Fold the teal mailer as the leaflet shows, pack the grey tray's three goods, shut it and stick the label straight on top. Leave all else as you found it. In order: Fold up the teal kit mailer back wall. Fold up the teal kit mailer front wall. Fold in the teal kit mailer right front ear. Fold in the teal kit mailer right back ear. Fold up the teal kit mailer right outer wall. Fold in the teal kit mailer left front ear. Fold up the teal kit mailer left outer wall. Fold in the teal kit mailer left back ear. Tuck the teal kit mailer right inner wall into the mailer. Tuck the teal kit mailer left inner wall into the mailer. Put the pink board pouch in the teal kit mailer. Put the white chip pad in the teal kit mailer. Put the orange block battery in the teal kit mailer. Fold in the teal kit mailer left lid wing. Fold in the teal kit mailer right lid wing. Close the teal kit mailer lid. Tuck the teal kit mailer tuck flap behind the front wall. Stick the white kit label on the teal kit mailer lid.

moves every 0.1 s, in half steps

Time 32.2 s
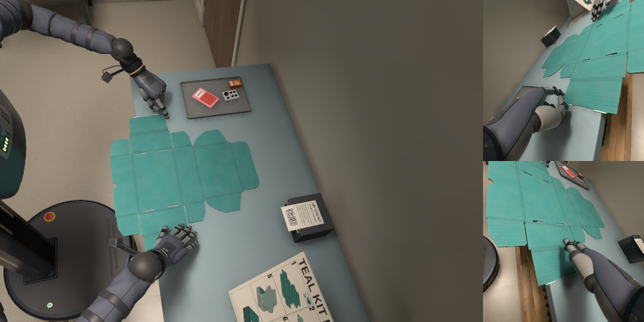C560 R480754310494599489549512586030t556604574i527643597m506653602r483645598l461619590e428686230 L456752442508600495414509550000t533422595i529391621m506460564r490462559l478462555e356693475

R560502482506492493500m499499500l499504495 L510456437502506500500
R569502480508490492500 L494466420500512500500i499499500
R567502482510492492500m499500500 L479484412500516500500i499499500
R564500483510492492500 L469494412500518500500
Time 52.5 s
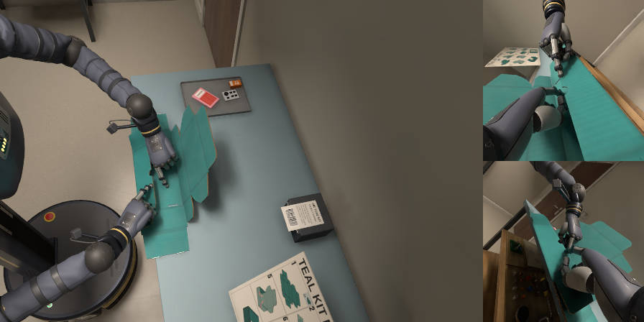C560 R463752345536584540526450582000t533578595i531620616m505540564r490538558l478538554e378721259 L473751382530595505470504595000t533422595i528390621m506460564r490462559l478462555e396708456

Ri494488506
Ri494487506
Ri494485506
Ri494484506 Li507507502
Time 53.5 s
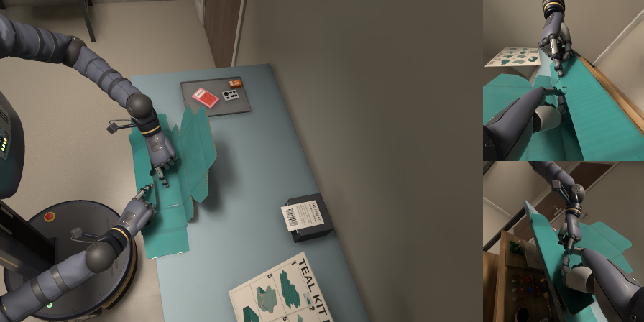C560 R463752345536584541526449582000t533578595i530617618m505540564r490538558l478538555e379721259 L473751382530595505470504595000t533422595i528390621m506460564r490462559l478462555e396708456

Ri493477508
Ri493476508
Ri493475508 Li508508502
Ri494474508
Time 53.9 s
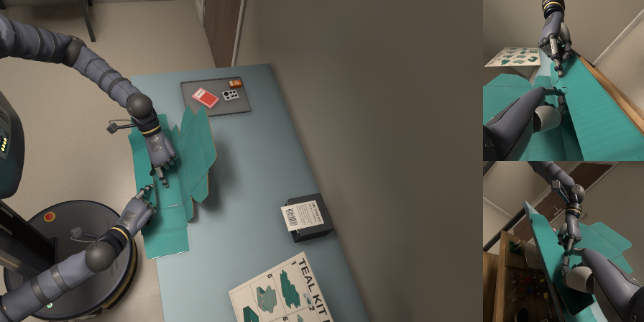C560 R463751345536584541526449582000t533578595i529615619m505540564r490538558l478538555e379721259 L473751382530595505470504595000t533422595i529390621m506460564r490462559l478462555e396708456

Ri494473507
Ri494473507 Li507509502
hold
Ri494473506
hold
Ri494472506
Ri494472506
Ri494471506
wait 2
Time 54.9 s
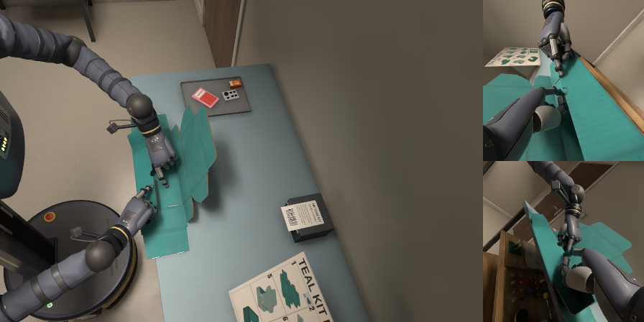C560 R463751346536584541526449582000t533578595i529612621m505540564r490538558l478538555e379722259 L473751382530595505470504595000t533422595i529390621m506460564r490462559l478462555e396708456

R491502485486504507500i495471505
R470484480480504507500 Li506510503
R459480475482504508500i496476503
R456482470488504505500i498490501e450480495
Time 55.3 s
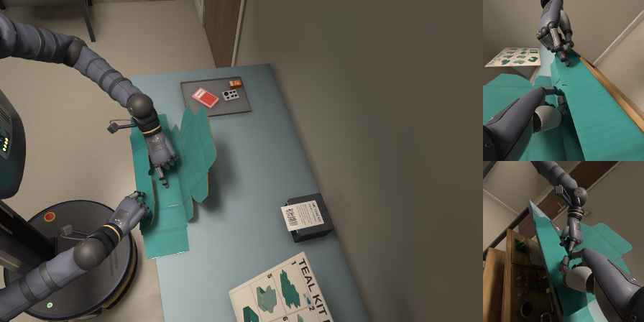C560 R457748342534588534528456585000t533578595i524587626m505540564r490538558l478538555e373720259 L473751382530595505470505595000t533422595i530390621m506460564r490462559l478462555e396708456

R456490464i500499500e450470479
R459498459i501505500e458458462 Li505509502
R464508454i503516498e467450452
R471516451498498501500i504521496 Li504509502
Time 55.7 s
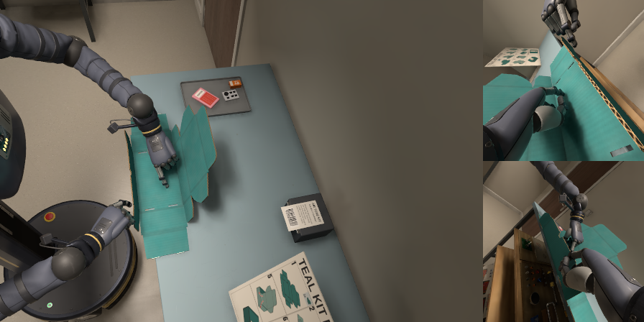C560 R448747334533589531530459586000t533578595i525591626m505540564r490538558l478538555e363711251 L473751382530595505470505595000t533422595i530391621m506460564r490462559l478462555e396708456

R490524444495496503500i504518496
R511528433493494502500
R522532429491492504500e543458437 Li504509503
R526530432493490504500e541466451
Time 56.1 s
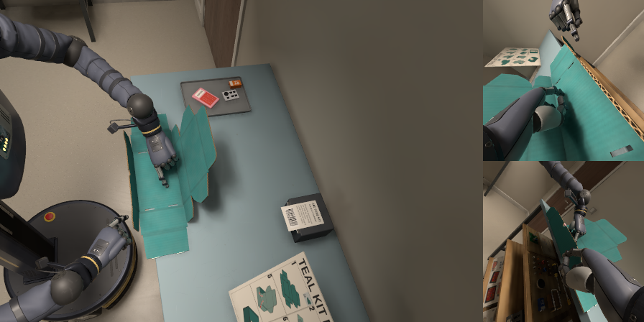C560 R448753320530591528527463589000t533578595i529609622m505540564r490538558l478538555e368701237 L473751382530595505470505595000t533422595i530391621m506460564r490462559l478462555e396708456

R531516458500492502500e538484471
R537502485506494501500e538502489
R540498498510496502500
R539498500509496504500 Li504508502
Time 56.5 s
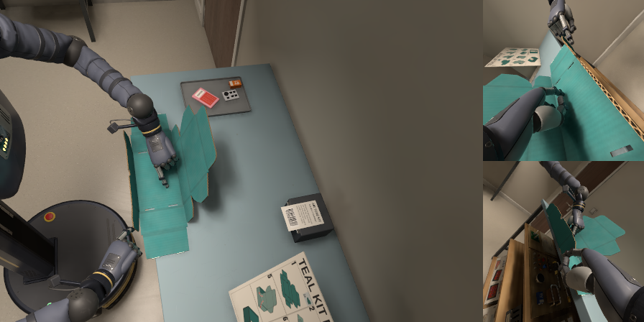C560 R455754314527591533523461589000t533578595i529609622m505540564r490538558l478538555e376700234 L473751382530595505470505595000t533422595i530390621m506460564r490462559l478462555e396708456

R538496506506492508500
R536494513505488514500 Li503508503
R535494517504486516500
R536494520502486515500i499502499
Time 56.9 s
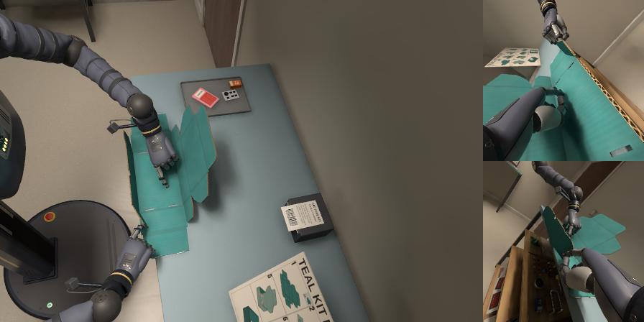C560 R462753317516591538519459589000t533578595i529608622m505540564r490538558l478538555e388704234 L473751382530595505471505595000t533422595i529391622m506460564r490462559l478462555e396708456

R537492532501484513500 Li504507502
R538492545501482511500i499503499 Li504508502
R529494557502480507500
R517494562501478502500i499503499 Li504506501
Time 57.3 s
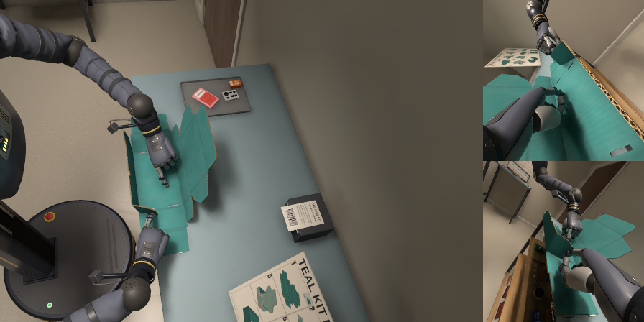C560 R469752326504591541509459591000t533578595i529609622m505540564r490538558l478538555e404709240 L473751382530595505471505595000t533422595i529391622m506460564r490462559l478462555e396708456

R505498561500472500500 Li504507502
R493504558500468500500i500503499 Li504507502
R483508551500464500500
R475510541500466500500i501502499
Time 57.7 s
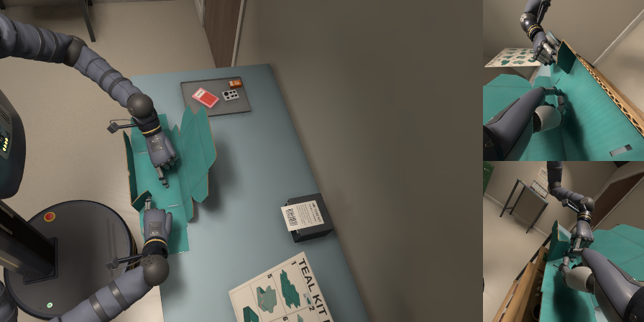C560 R467752338494591540488459591000t533578595i528611621m505540564r490538558l478538555e416714249 L473751382530595505471505595000t533422595i529390621m506460564r490462559l478462555e396708456

R482506522500480500500
R495502503500496500500
R513496481500514500500i501500500
R524494463500530500500
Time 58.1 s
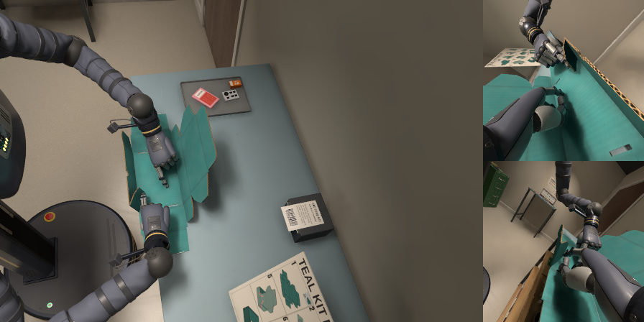C560 R466752340493591540484459590000t533578595i528612620m505540564r490538559l478538555e417714250 L473751382530595505471505596000t533422595i529390621m506460564r490462559l478462555e396708456

R521494450500536500500i501499500
R511496441500536500500i501499500
R497502429500534500500i500499500 Li503508502
R493506424500526500500i500499501
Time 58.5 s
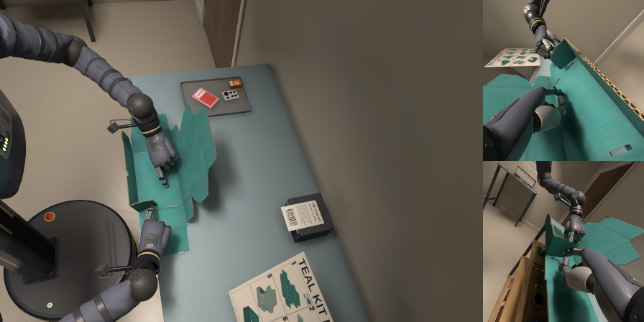C560 R469752327503591540508460591000t533578595i529611621m505540564r490538559l478538555e405709240 L473751382530595505471505596000t533422595i529390621m506460564r490462559l478462555e396708456

R527506437500508500500
R572504454500492500500
R597502469500484502500
R598504480501482504500
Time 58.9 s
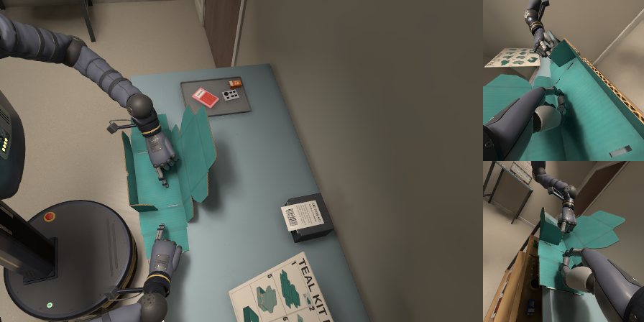C560 R480752316502591541507459591000t533578595i529610622m505540564r490538559l478538555e411708240 L473751382530595505471504596000t533422595i528390621m506460564r490462559l478462555e396708456

R593508499500482508500 Li504507502
R588510518499482512500
R584512534498484514500
R572512543498486514500 Li504508503
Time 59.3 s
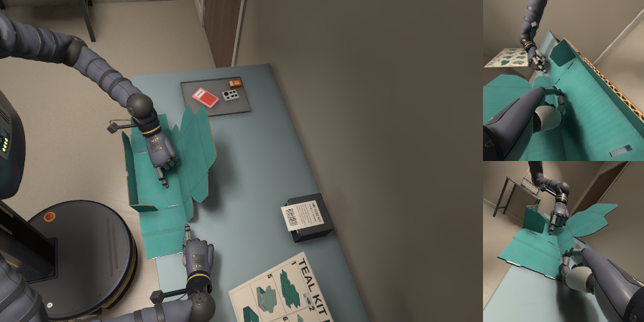C560 R499754319489591541498459591000t533578595i529610622m505540564r490538559l478538555e434709255 L473751382530595505471504596000t533422595i528390621m506460564r490462559l478462555e396708456

R542516552498490508500
R512518551 Li504508503
R487508526
R476496496500502498500
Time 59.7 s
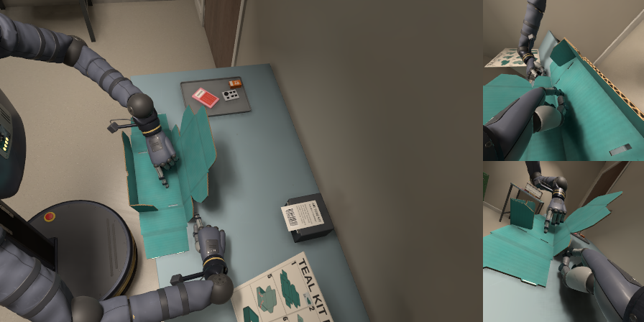C560 R503757328484591539495459591000t533578595i529610622m505540564r490538559l478538555e442710265 L473751382530595504471505596000t533422595i529390621m506460564r490462559l478462555e396708456

R483496487 Li504508502
hold
hold
hold
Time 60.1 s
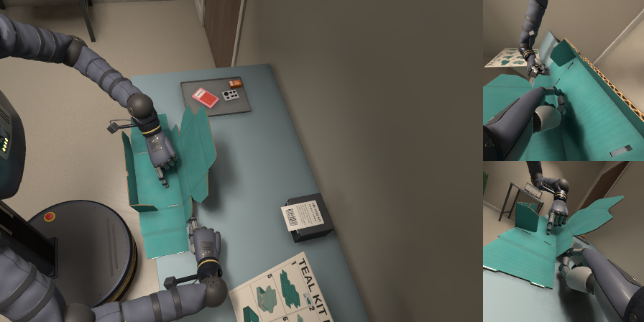C560 R500756326485591540496459591000t533578595i529610622m505540564r490538559l478538555e439710262 L473751382530595505471505596000t533422595i529390621m506460564r490462559l478462555e396708456

R489496493500502498500
R473490485499504496500
R454486486501510490500
R441484495502514484500e422502435
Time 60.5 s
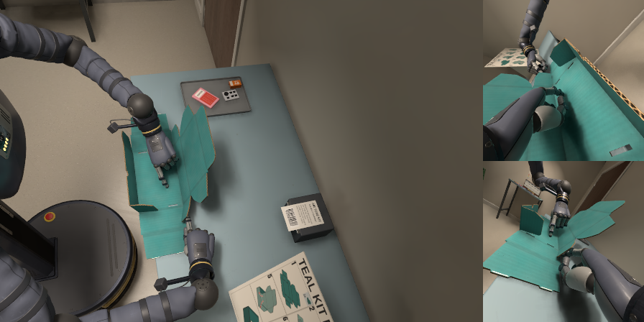C560 R495754325491591540498459591000t533578595i529610622m505540564r490538559l478538555e432711256 L473751382530595504471505596000t533422595i529390621m506460564r490462559l478462555e396708456

R437484511502514486500i500500499e426500444
R442484526500514492500 Li504508503
R452490541501512496500
R462496550500512498500i501502499
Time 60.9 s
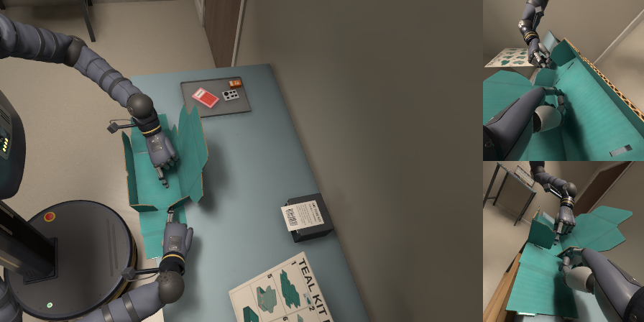C560 R483751330502591540504459591000t533578595i528608621m505540564r490538559l478538555e418711247 L473751382530595505471505596000t533422595i529390622m506460564r490462559l478462555e396708456

R475502556500514500500
R487504559502516500500i502502500 Li505507502
R502508558502518500500
R512512551500516500500
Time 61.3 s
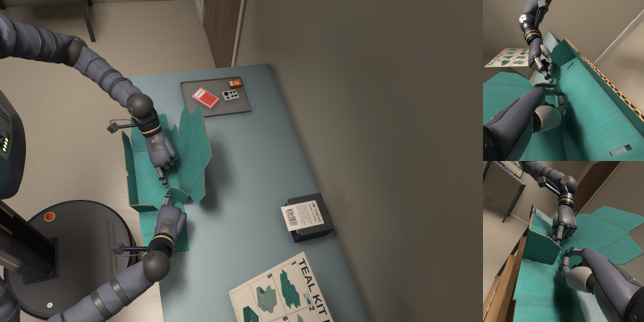C560 R480752342507591540515459590000t533578595i529610621m505540564r490538559l478538555e415715250 L473751382530595505471505596000t533422595i529390622m506460564r490462559l478462555e396708456

R513508530500510500500
R507502506500502500500
R496496474500492500500 Li504507501
R493492449500484500500i499500500
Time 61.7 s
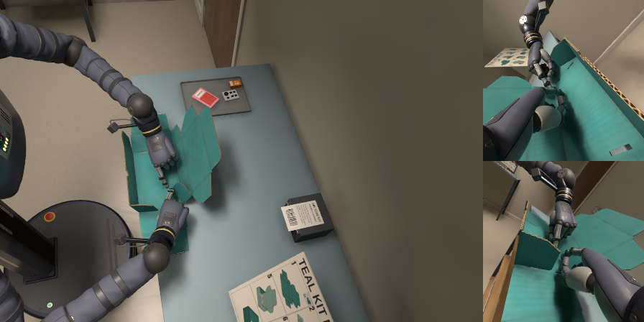C560 R481752344507591540517459590000t533578595i530610621m505540564r490538559l478538555e416716252 L473751382530595505471505595000t533422595i529390621m506460564r490462559l478462555e396708456

R502494435500480500500 Li504508502
R517498432500480500500
R534502439500482500500 Li504509503
R542506449500486502500
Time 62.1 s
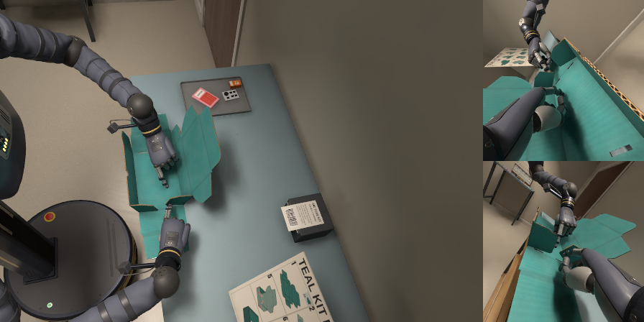C560 R483751330502591541504459591000t533578595i529610621m505540564r490538559l478538555e418711247 L473751382530595505471504595000t533422595i529390621m506460564r490462559l478462555e396708456

R531504469 Li504508503
R511502488
hold
hold
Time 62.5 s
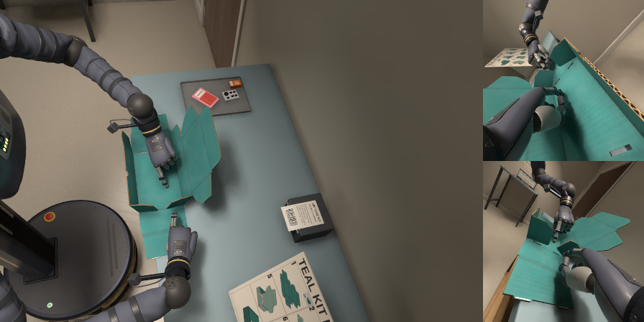C560 R487752326500591541501459591000t533578595i529610621m505540564r490538559l478538555e421711247 L473751382530595505471505595000t533422595i529390621m506460564r490462559l478462555e396708456

R479498460502512490500
R456496423507526481500
R432498427508530477500
R419504454508528477500 Li503508502
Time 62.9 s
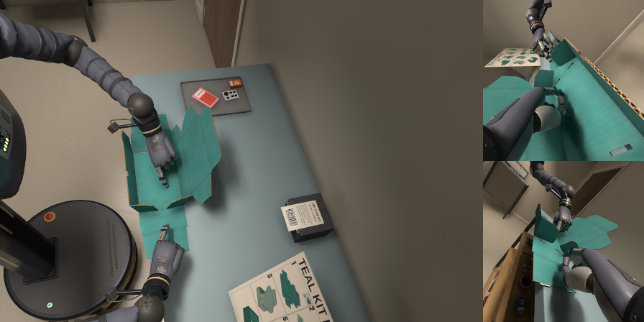C560 R479751314517589543510455589000t533578595i529610621m505540564r490538559l478538555e403707237 L473751382530595504471505596000t533422595i529390622m506460564r490462559l478462555e396708456

R411508477510528476500
R407512491510528476500
R411518494510528476500
R422528497508528475500
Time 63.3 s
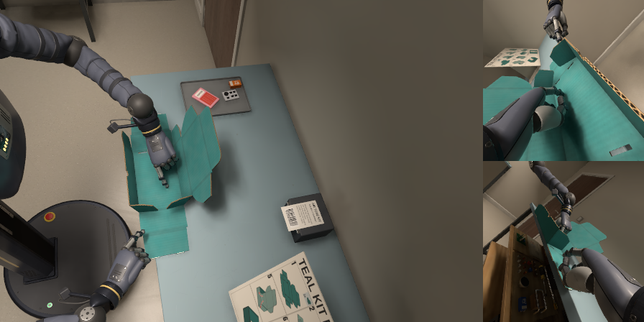C560 R460753311541580543519446582000t533578595i529610621m505540564r490538559l478538555e368706242 L473751382530595505471505596000t533422595i529390621m506460564r490462559l478462555e396708456

R450550504508526475500
R478568513510526476500
R507564520509520482500e478538594
R528544521505514487500e514530543
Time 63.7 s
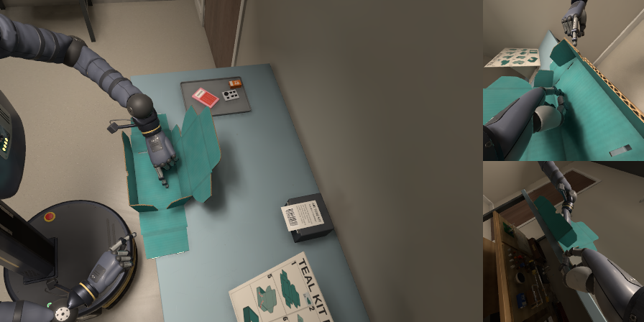C560 R455764313562568539523437574000t533578595i529610621m505540564r490538559l478538555e352713266 L473751382530595505471504595000t533422595i529389621m506460564r490462559l478462555e396708456

R542516515e529522509
R541492510e529514493 Li504509503
R525472506e513502491
R510462502e497494487
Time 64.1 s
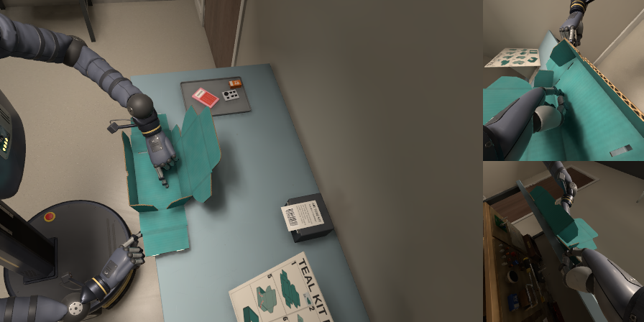C560 R462764316565566538523436573000t533578595i530609622m505540564r490538559l478538555e357716267 L473751382530595505471505596000t533422595i529390621m506460564r490462559l478462555e396708456

R507462504499498504500
R508466508496492507500
R509470513496490509500i498502499
R511470515497488512500
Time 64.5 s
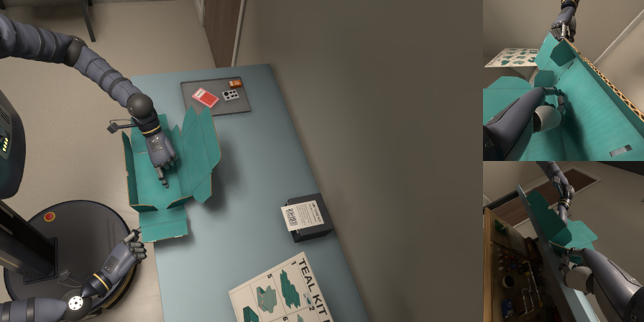C560 R463756317560570539522439576000t533578595i529608622m505540564r490538559l478538555e360714258 L473751382530595505471505596000t533422595i529390622m506460564r490462559l478462555e396708456

R509466521496484516500
R503462530493480519500i500503499
R500466539491478520500e599458410
R499472543491480520500
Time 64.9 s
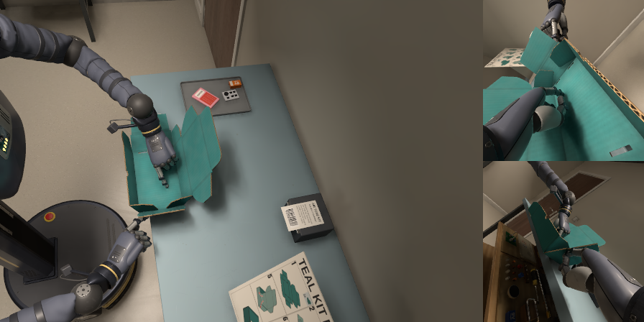C560 R463749324545579542519445582000t533578595i528608622m505540564r490538559l478538555e376707240 L473751382530595505471505596000t533422595i529390622m506460564r490462559l478462555e396708456

R499484527494488515500
R499494510i501504498
Ri501505498
R501502496500498502500i502505498
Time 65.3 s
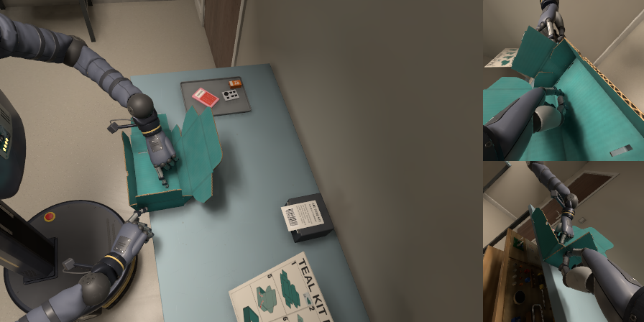C560 R463747327537583542518449584000t533578595i527608622m505540564r490538559l478538555e384704235 L473751382530595504471505596000t533422595i529390622m506460564r490462559l478462555e396708456

R508516467496492507500
R518528438495488511500i502504499
R525518418497486512500
R530500407497486512500i501500500
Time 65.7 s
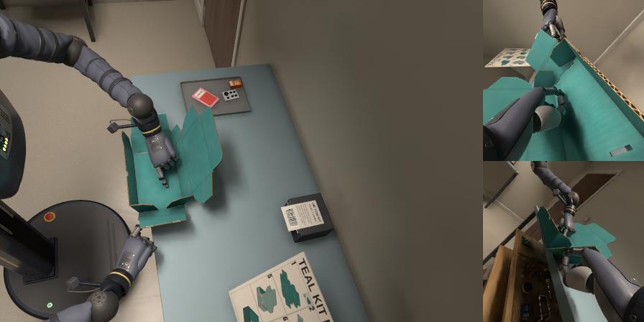C560 R465751316528586543515452587000t533578595i529614620m505540564r490538559l478538555e387702233 L473751382530595504471505596000t533422595i529390621m506460564r490462559l478462555e396708456

R531488403498486510500i500497501
R532478409498488510500i499497501
R528450433489488510500i499498501e541444461 Li503508502
R523420460481488512500e555412446
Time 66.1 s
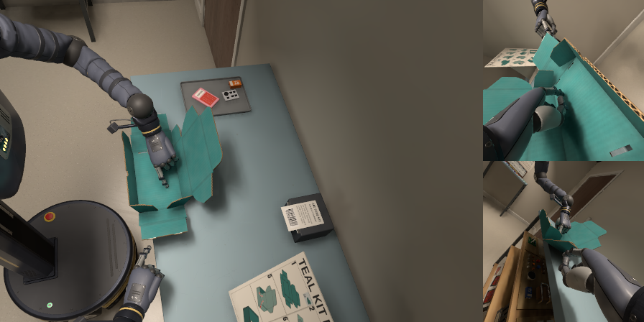C560 R471745297518589542509456589000t533578595i529611621m505540564r490538559l478538555e393694227 L473751382530595505471505596000t533422595i529390621m506460564r490462559l478462555e396708456

R517402482474490512500
R512406493474492512500
R508442500483496508500
R504480501
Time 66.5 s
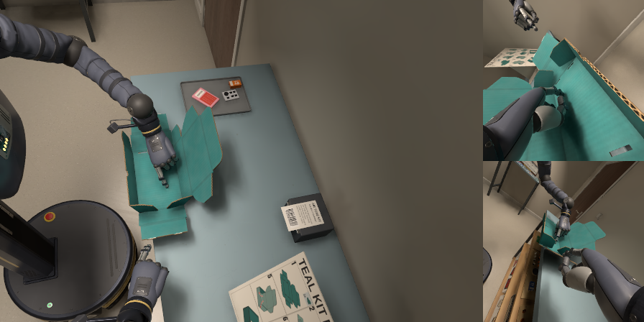C560 R473727294509596527507472596000t533578595i529610622m505540564r490538559l478538555e403675219 L473751382530595504471505596000t533422595i529390621m506460564r490462559l478462555e396708456

hold
R500502498500500500500
hold
hold
Rt500494507i499499500m500499504r500500501
